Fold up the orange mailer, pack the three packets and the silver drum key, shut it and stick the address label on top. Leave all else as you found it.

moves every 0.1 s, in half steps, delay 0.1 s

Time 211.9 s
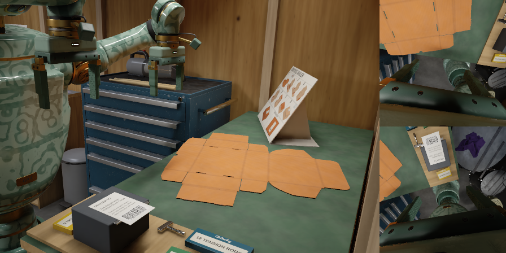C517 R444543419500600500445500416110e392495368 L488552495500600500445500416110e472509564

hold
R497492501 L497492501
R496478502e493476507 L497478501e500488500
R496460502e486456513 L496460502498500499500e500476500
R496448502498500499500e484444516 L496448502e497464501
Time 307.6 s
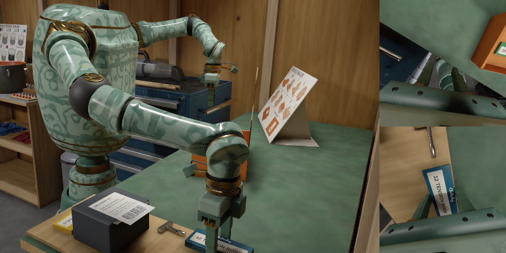C517 R522611398500600500548500588054e455539419 L525581584501600500483500401044e503504649

R499498502500500500490
R499498502498500499490
hold
R498498499500500500500
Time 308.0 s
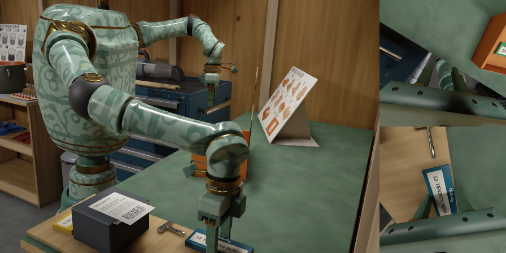C517 R522611398500600500548500588054e454539419 L525581584501600500483500401044e503504649

hold
hold
hold
R500454500
R499410502
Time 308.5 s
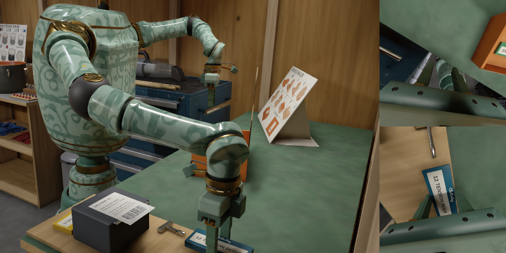C517 R522611398500600500548500588054e454538418 L525581584501600500483500401044e503504649

R499386502
R499392509502502501500
R498416538502512501500
R497444571502522501500
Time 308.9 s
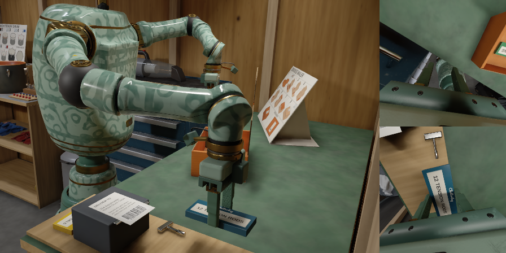C517 R522589400500600500549500587054e450530415 L525581584501600500483500401044e503504649

R494470596500530500500e487480491
R495488606502534501500
R496498611502534501500
R496500614502534501500
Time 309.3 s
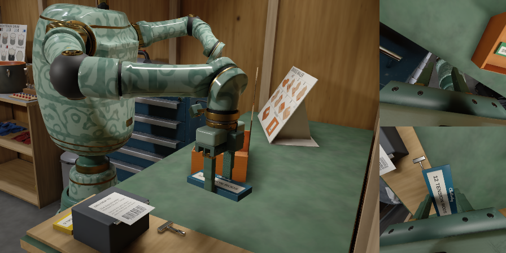C517 R521583419500600499567500574054e449527414 L525581584501600500483500401044e503504648

R496500611502534501500
R494498610502534501500
R495498613502536501500
R495498613502536501500
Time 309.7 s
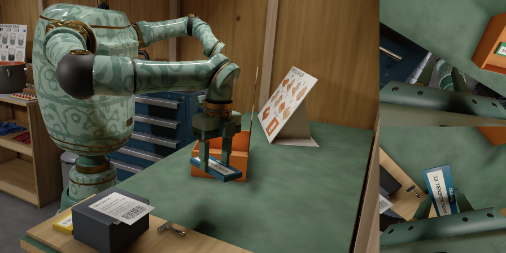C517 R520583442500600499583500555054e453527416 L525581584501600500483500401044e503504648

R496500611500534500500
R497498610500534500500
R503500612501534498500
R508502611503536499500
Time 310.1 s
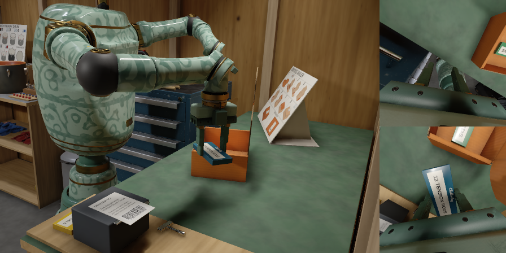C517 R520584465500600499595500532054e463526422 L525581584501600500483500401044e503504648

R518504607502536501500
R525506605500534500500e569490562
R529506605500534500500
R530508604501534498500
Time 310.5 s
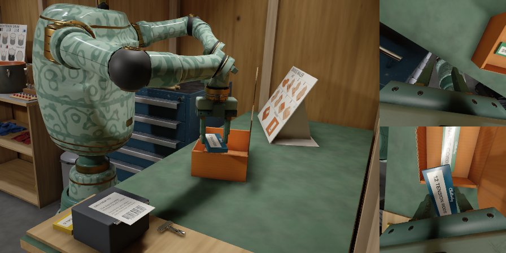C517 R524585491499600499600501504054e478525435 L525581584501600500483500401044e503504648

R530506604501534498500
R529506595501532498500
R518504561501520498500
R506500523501508498500
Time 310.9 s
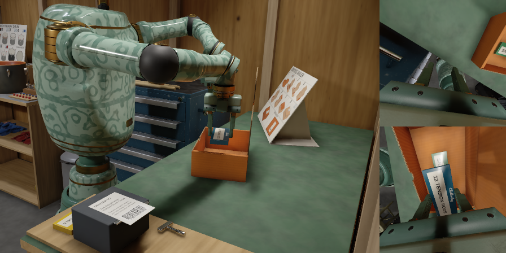C517 R530587509499600500599501483054e488524450 L525581584501600500483500401044e503504648

hold
hold
hold
hold
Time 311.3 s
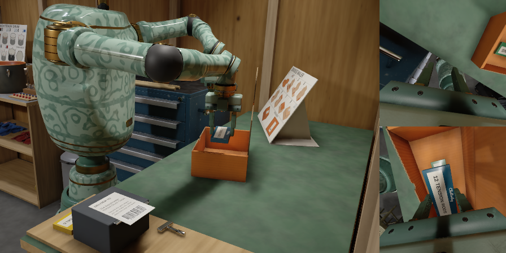C517 R530587510500600500598500482054e488525450 L525581584501600500483500401044e503504648

R500538500
R499578497
R498596499
R498586499
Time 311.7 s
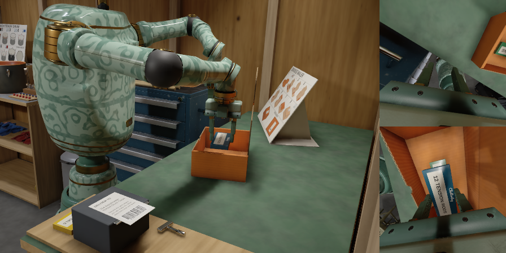C517 R530597510500600500598500482054e487533452 L525581584501600500483500401044e503504649

R498564499
R498542499498500499513
R499518502
R499506502
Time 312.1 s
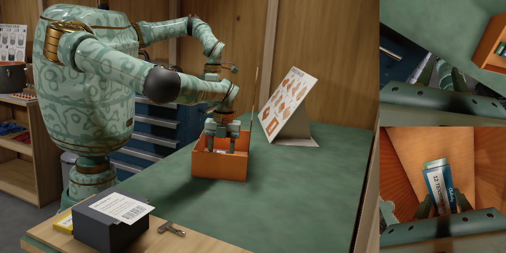C517 R530610510500600500598500482067e487539453 L525581584501600500483500401044e503504649

hold
R498500499
hold
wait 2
R500454500
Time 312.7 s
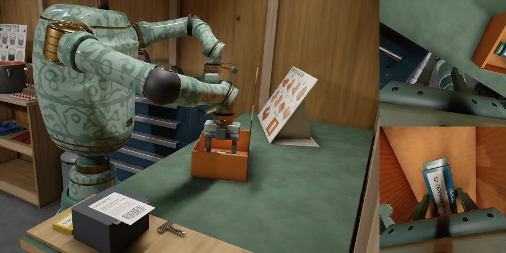C517 R530609510500600500598500482067e487539453 L525581584501600500483500401044e503504649

R500410500
R498388499
R490396493502504501503
R467428467502518501500
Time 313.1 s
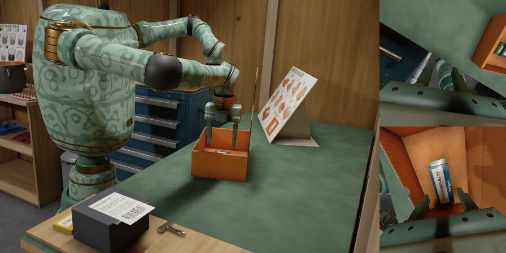C517 R529588508500600500598500479070e487527450 L525581584501600500483500401044e503504649

R442464443500534500504
R428488425500542500500
R423498422501544503504
R423502422501544503500
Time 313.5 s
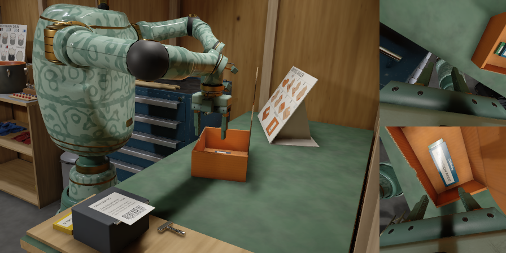C517 R516586495501600500589499455078e477521434 L525581584501600500483500401044e503504649

R424502423501544503504
R424502423499544502500
R421504421499544502503
R422504424499544502500
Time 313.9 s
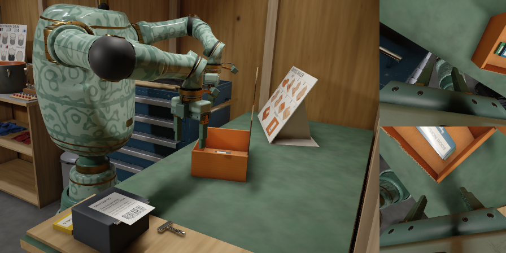C517 R499586477501600500568499427085e460520419 L525581584501600500483500401044e503504649

R422504424501546503504
R423504422501544503500
R423504422499544502504
R423502422499544502500
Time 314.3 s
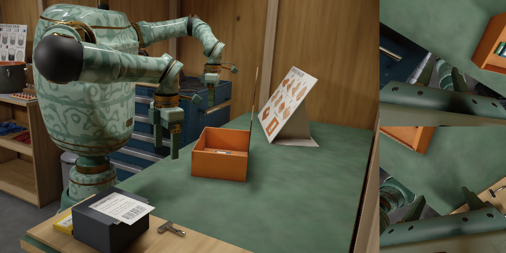C517 R485587462501600500545500411093e436520409 L525581584501600500483500401044e503504649

R423502422499544502503
R421504421499544502500
R423504422499544502504
R423504422500544500500
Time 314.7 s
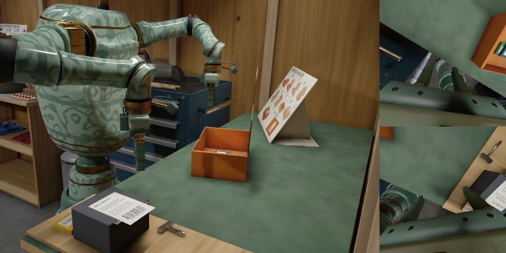C517 R469588446500600500514500401100e408520407 L525581584501600500483500401044e503504649

R423504422500544500503
R423504422499544502500e384500537
R423504422499544502504e396504545
R424506423499544502500e404502548
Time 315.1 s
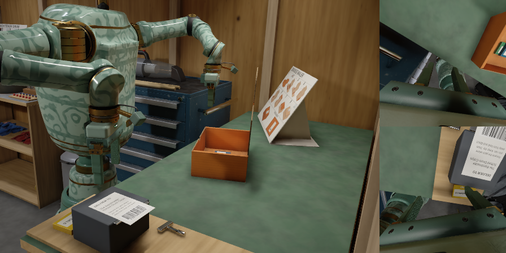C517 R452589428501600500478500402107e383520415 L525581584501600500483500401044e503504649

R426514427499542502500e419500546
R446544445500532500500e451508532
R467568467500518500500e485510511
R484552484499508502500e499512502
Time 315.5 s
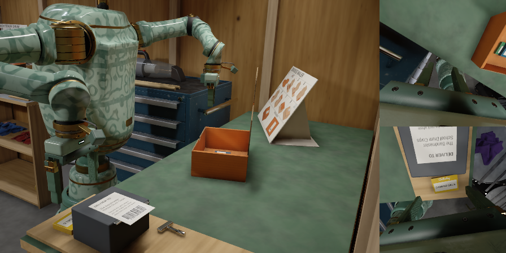C517 R442597418500600501460501408107e372521422 L525581584501600500483500401044e503504649

Re500506500
R499502502
hold
R500500500
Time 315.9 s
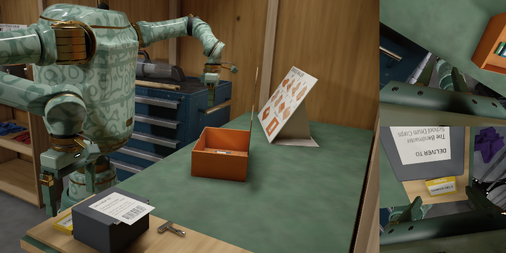C517 R441600417500600500459500409107e372522422 L525581584501600500483500401044e503504649

hold
hold
R502532501500498500500
R504562501500496500500
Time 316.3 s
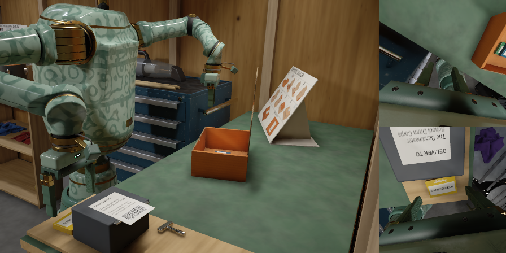C517 R442602417500600500460500408107e373522421 L525581584501600500483500401044e503504648

R504558501500496500500
R502536501e513508492
R500516500e501506498
Re500502500
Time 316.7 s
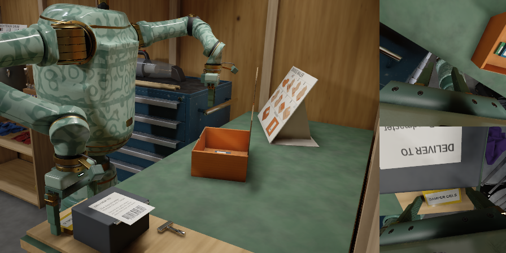C517 R442611417500600500461500408107e377524418 L525581584501600500483500401044e503504648

hold
R500498500500500500460
R497498501500500500460
R497500501500500500460
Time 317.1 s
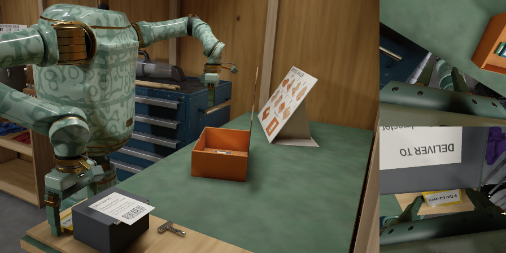C517 R442611417500600500461500408084e377524419 L525581584501600500483500401044e503504649

R500500500500500500460
R500500500500500500490
R500500500500500500490
R500500500500500500490
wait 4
R500454500e482498512
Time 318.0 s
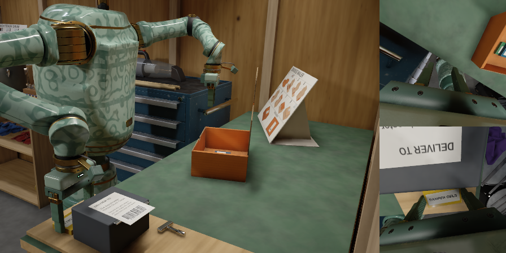C517 R442611417500600500461500408083e377524419 L525581584501600500483500401044e503504649

R500410500e469490520
R501388503e470480518
R504392508e483476510
R527418528500498500500
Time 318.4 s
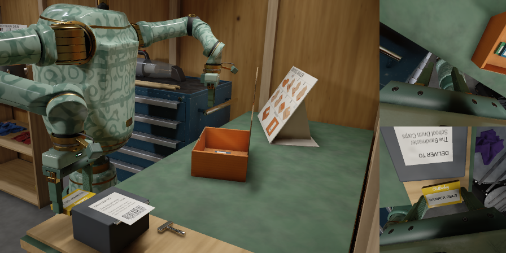C517 R442593418500600500461500408083e371520422 L525581584501600500483500401044e503504649

R553450554502496501500
R570478571502494501500
R575494579500494500500
R575500581500494500500
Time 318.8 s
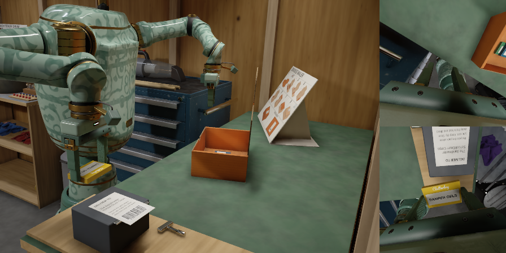C517 R454584429500600500464500407083e386517414 L525581584501600500483500401044e503504649

R578502581501494498500
R578502581501494498500
R578502581501494498500
R578500581501494498500e635510494
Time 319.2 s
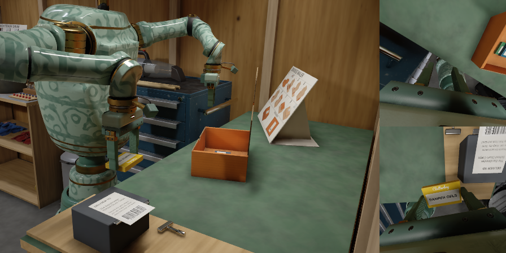C517 R472585448500600500468500405083e412520407 L525581584501600500483500401044e503504648

R578500581500494500500e637504505
R578500581e637502520
R576504580501496498500e626502529
R578502581501494498500
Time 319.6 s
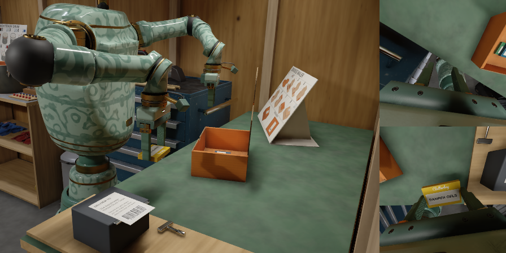C517 R486585463499600499471499404083e441521410 L525581584501600500483500401044e503504648

R576500580501494498500
R578500581501494498500
R577502578501494498500
R577502578501494498500
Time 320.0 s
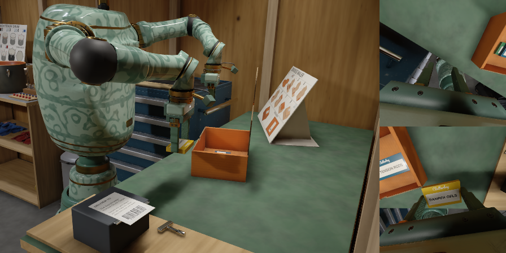C517 R502586480499600500475499403083e464521422 L525581584501600500483500401044e503504648

R579500579501494498500
R579500579501494498500
R579502579499494497500
R577502578499494497500
